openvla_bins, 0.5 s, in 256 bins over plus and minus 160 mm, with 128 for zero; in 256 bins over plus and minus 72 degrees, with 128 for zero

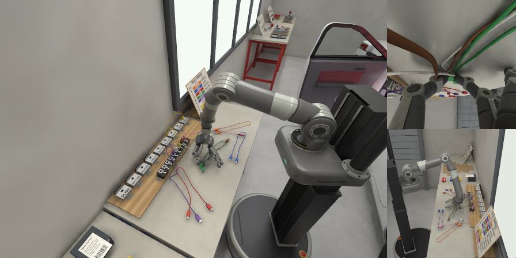R 53 203 1188, -13 99 2, 98 13 -17, 12, tips 0 -20 176, 30 118 162, 0 16 177, -30 107 170. Base. Camera 951, -1 -76 -65

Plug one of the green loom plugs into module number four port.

143 115 105 128 129 128 0 128 128 128 128 125 130 128 129 128 128 121 131 128 128 128
